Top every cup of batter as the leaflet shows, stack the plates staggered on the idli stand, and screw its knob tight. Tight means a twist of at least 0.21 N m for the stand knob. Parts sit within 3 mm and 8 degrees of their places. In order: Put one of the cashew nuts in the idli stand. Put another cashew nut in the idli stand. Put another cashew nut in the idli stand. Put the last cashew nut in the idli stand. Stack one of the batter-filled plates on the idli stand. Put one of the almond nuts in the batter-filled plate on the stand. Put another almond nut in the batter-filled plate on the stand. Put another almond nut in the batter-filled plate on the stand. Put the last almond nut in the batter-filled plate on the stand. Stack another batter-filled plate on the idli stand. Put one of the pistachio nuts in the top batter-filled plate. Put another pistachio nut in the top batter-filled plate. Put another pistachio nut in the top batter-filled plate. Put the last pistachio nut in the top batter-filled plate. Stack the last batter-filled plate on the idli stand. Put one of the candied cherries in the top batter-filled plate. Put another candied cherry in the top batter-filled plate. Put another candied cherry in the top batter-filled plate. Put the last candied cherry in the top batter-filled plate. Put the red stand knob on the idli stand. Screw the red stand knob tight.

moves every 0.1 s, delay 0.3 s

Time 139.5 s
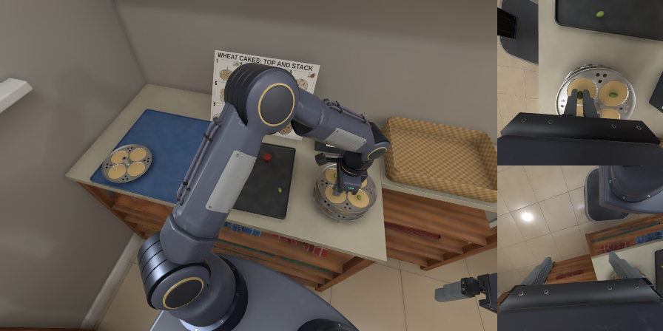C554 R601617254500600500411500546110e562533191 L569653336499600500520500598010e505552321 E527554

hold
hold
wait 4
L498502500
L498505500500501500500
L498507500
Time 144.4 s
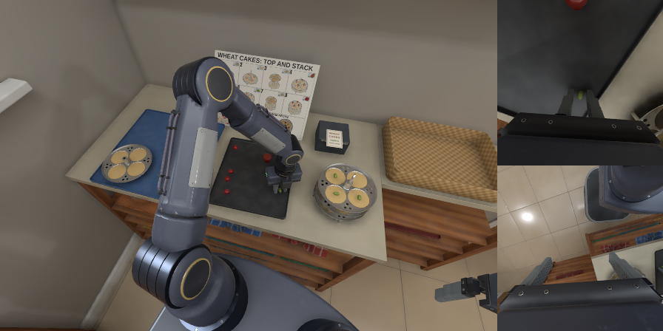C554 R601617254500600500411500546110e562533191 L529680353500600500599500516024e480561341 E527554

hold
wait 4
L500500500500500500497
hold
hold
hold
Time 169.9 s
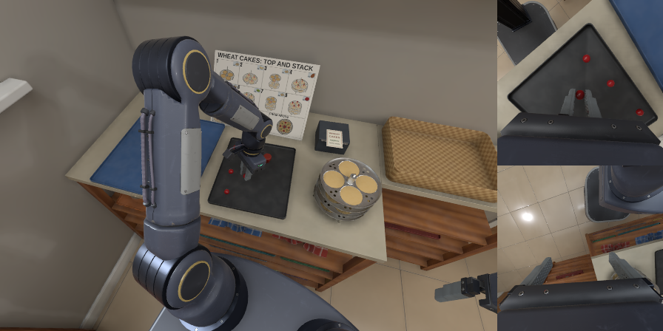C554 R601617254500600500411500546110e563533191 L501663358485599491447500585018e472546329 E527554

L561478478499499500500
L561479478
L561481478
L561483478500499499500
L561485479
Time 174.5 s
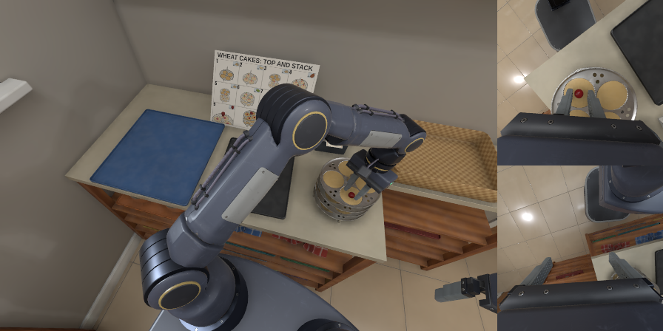C554 R601617254500600500411500546110e562533191 L577646332485598490445500583028e517558316 E527554

L436507513500501500500
L435510513
L435513513
L435514513500501500500
L436515513
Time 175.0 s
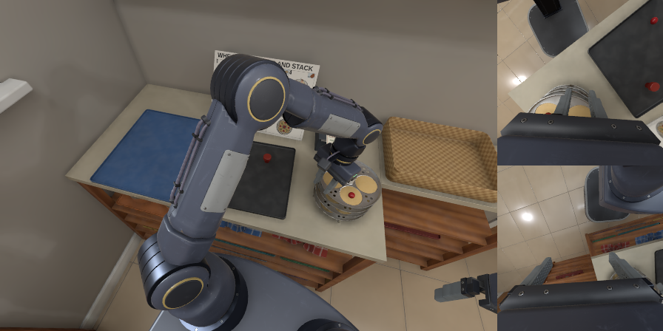C554 R601618254500600500411500546110e562533191 L552646337486599491445500584032e500548319 E527554

L438516512500501500500
L438517512500501501500
L437518513500501501500
L440519512500501500500
L440519512
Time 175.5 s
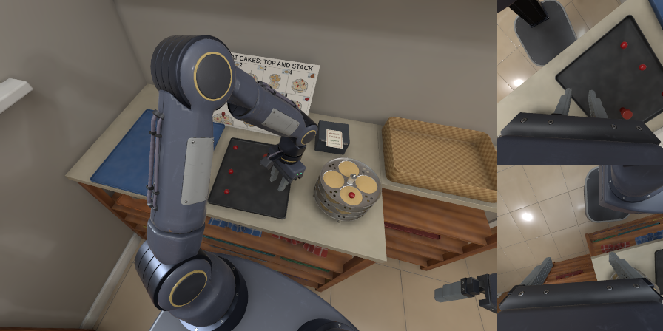C554 R601618254500600500411500546110e562533191 L520655344486599491446500584032e481542321 E527554

L448518510
L458515508
L468513506501501501500
L477509504
L485507502
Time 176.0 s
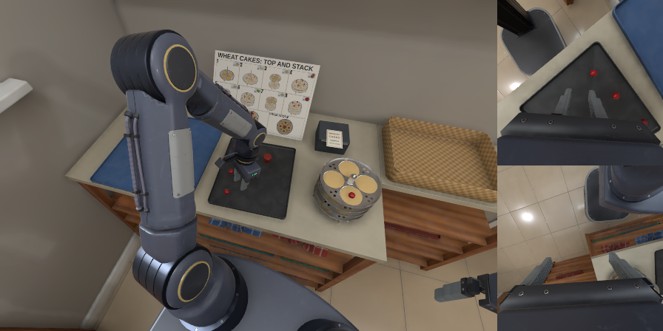C554 R601618254500600500411500546110e563533191 L491664351486599491447501585032e468542324 E527554

L491505501500500500500
L495503500
L497502500
hold
hold
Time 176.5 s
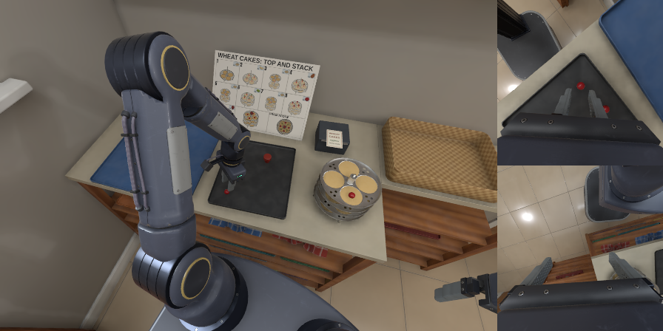C554 R601618254500600500411500546110e563533191 L482669352485598491448500586032e465544327 E527554

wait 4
L501500499
hold
hold
hold
L498505499500500500497
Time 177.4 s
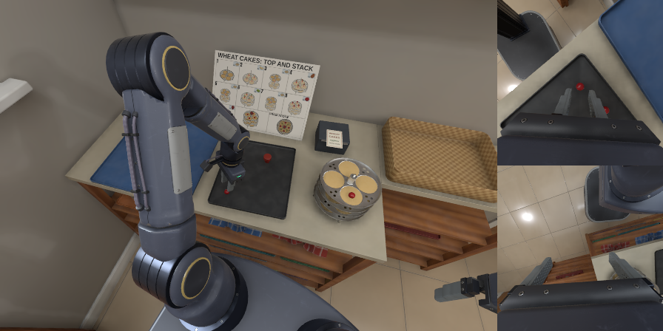C554 R601618254500600500411500546110e563533191 L482669352485598491448500586032e465544327 E527554

L497511498500500500496
L496518497
L496521497
L497518497
L498513498
L499506499
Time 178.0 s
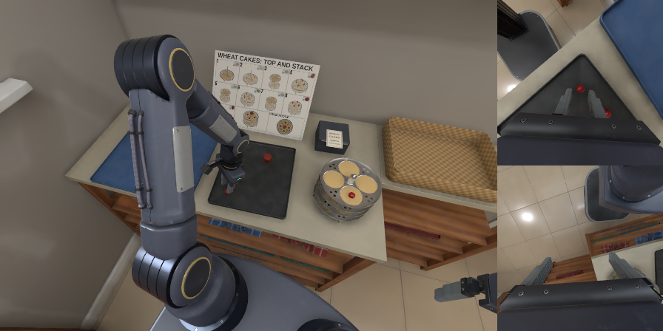C554 R601618254500600500411500546110e563533191 L481673352485598491448500586028e466546330 E527554

hold
L499499499500500500497
L499500499500500500496
hold
hold
L500499500500500500497
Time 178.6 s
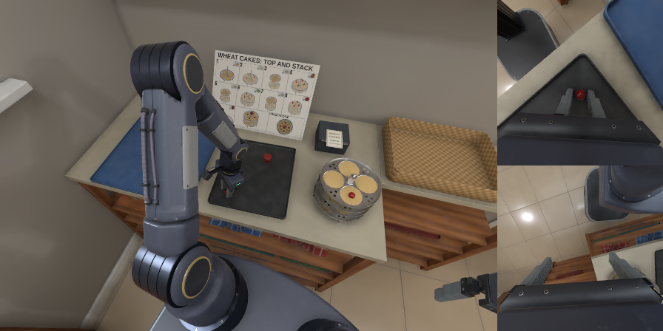C554 R601618254500600500411500546110e563533191 L480679352485598491448500585028e468550333 E527554

hold
L500499499500500500497
hold
hold
L499499499501500499497
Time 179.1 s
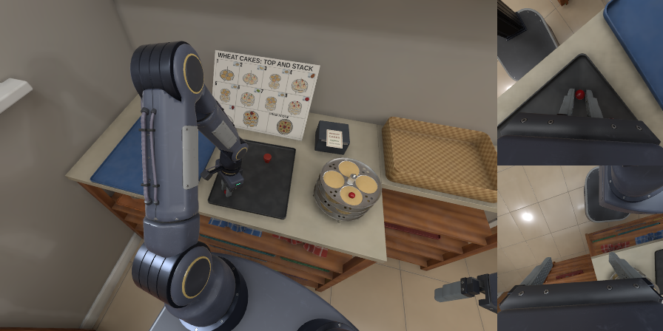C554 R601618254500600500411500546110e563533191 L480679352485598491448500585021e468550333 E527554

hold
L499500499500500500500
L500500500
hold
hold
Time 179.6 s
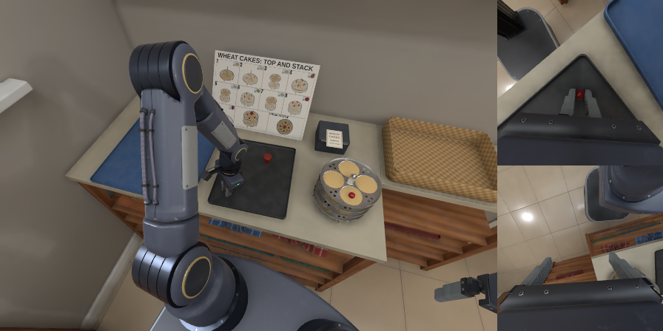C554 R601618254500600500411500546110e563533191 L480679351486599491448500585018e468550333 E527554

L503494499
L508487499
L521479498
L534474497
L548470497500499500500
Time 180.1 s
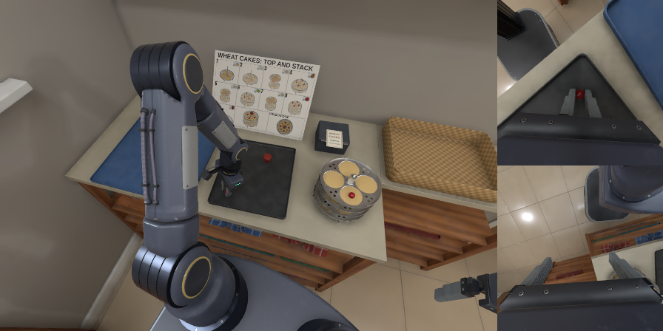C554 R601618254500600500411500546110e563533191 L481679352485598491448500585018e468550333 E527554

L554469497
L559469497500499500500
L559471496500499500500
L560473496500498500500
L560474496
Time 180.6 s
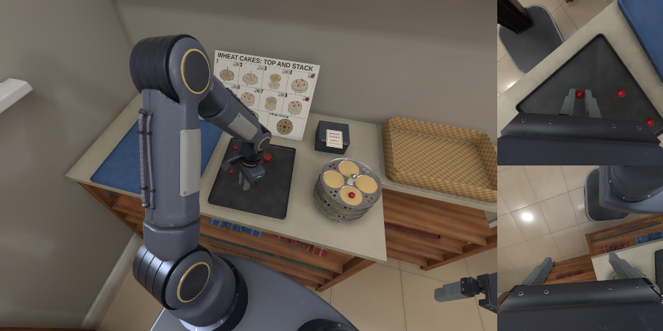C554 R601618254500600500411500546110e563533191 L500666351485598491447500585018e473544327 E527554

L562475496
L562477496500499499500
L562479496
L560482496
L555487495
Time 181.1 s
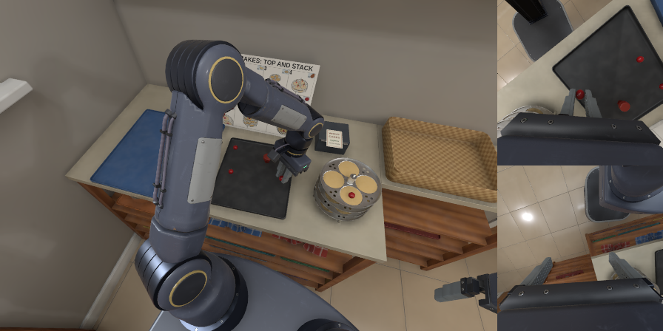C554 R601618254500600500411500546110e563533191 L531652349485598491445499584018e487545323 E527554

L545494496
L534500497
L524503498
L514504498
L508504498
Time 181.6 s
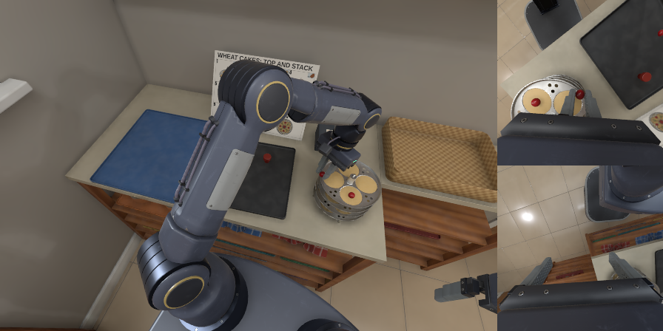C554 R601618254500600500411500546110e562533191 L560644347485598491445500583018e504552322 E527554

L504503499
L502502499
hold
hold
L499499500
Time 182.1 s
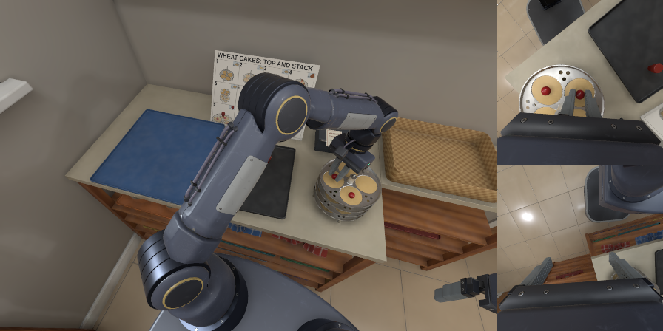C554 R601618254500600500411500546110e562533191 L568646346485598491445500583018e510557322 E527554

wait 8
L498499499
hold
hold
hold
L499503500
L499506500
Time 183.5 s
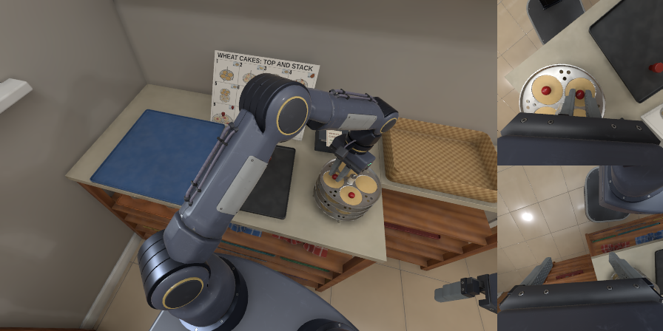C554 R601618254500600500411500546110e562533191 L568646346486599491445500583018e511557322 E527554

L499508501
L499506500500500500510
L499504500
hold
hold
hold
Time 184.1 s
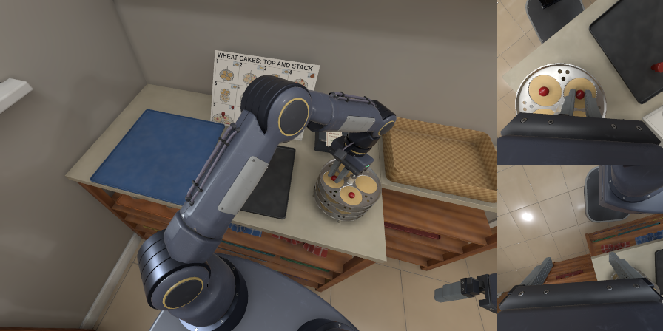C554 R601618254500600500411500546110e562533191 L568649346486599491445500583018e511558322 E527554

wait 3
L497494500
L494488501501500498504
L483486505502501496500
L470488509503501495500
L453493515504501495500
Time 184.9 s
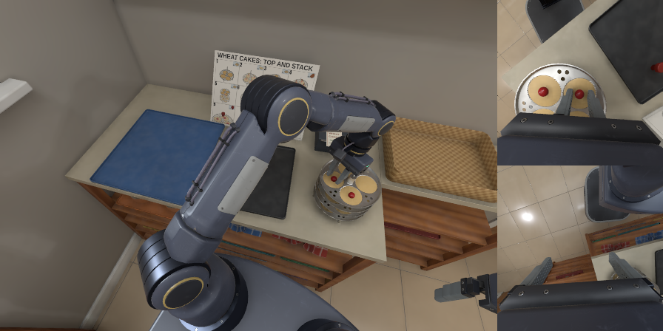C554 R601618254500600500411500546110e562533191 L567648346486599491445500583028e511558322 E527554

L442497519503501495500
L435501520502501496500
L436504520502501497500
L437507520502501498500
L436509520502501498500
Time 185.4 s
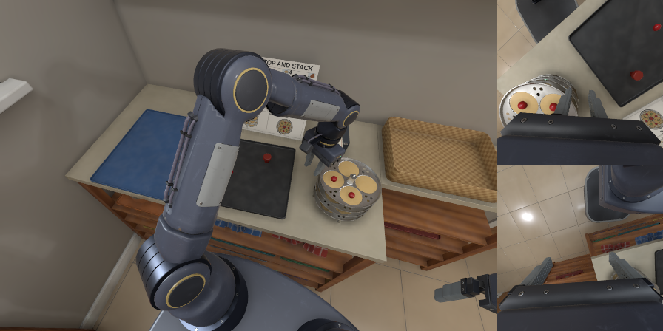C554 R601618254500600500411500546110e562533191 L547645353494600496446500584032e494547323 E527554

L435511520
L436513520501500499500
L437517520501500499500
L441520519501501499500
L447523516501501499500
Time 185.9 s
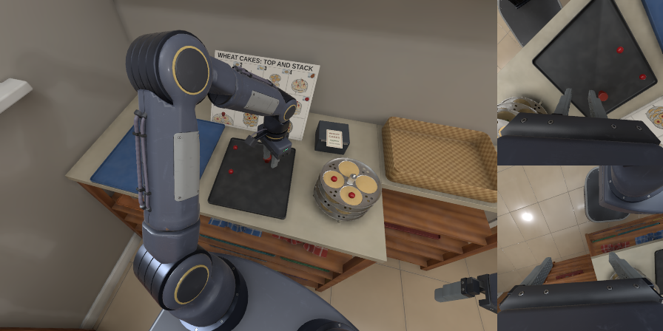C554 R601618254500600500411500546110e563533191 L515649364498600499448500585032e473542323 E527554

L455525514
L466525510
L478523507
L489517503
L495512501
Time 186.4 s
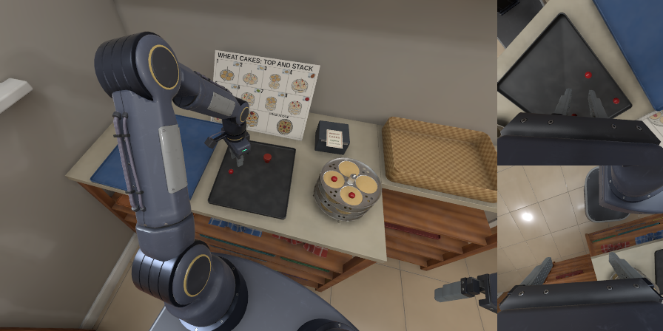C554 R601618254500600500411500546110e563533191 L489661373500600500448500586032e460544327 E527554

L497508500
L499505499
L500503499
hold
hold
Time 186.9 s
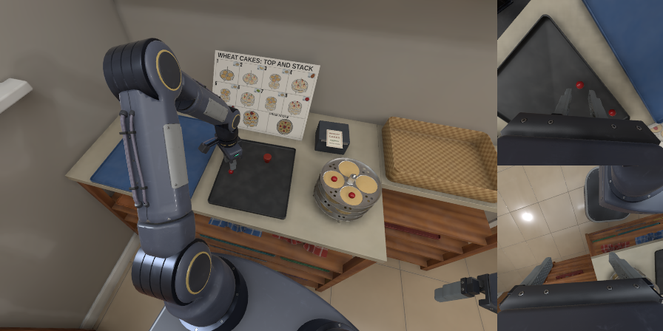C554 R601618254500600500411500546110e563533191 L484669375500600500448500586032e459549332 E527554

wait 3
L500499499
hold
hold
L500505499500500500497
L500512498500500500496
L499519498
L499521499
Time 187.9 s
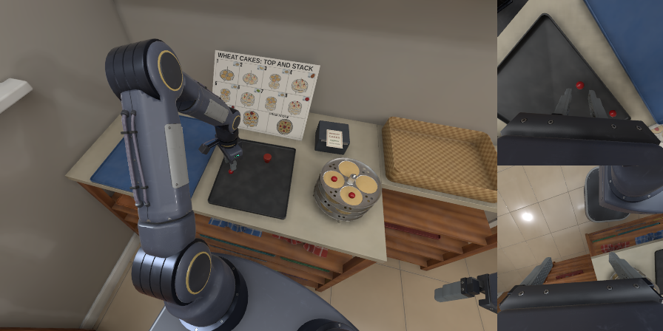C554 R601618254500600500411500546110e563533191 L484669375500600500448500586032e460549332 E527554

L499518499
L499512499
L499505499
hold
L500500499500500500497
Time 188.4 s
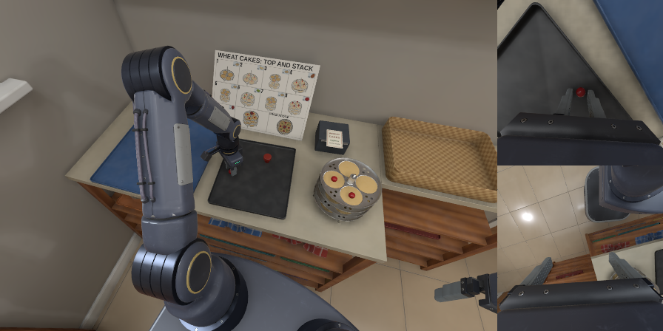C554 R601618254500600500411500546110e563533191 L484679374500600500448500586028e462554337 E527554

hold
hold
L500499500500500500496
hold
L500499499500500500497
hold
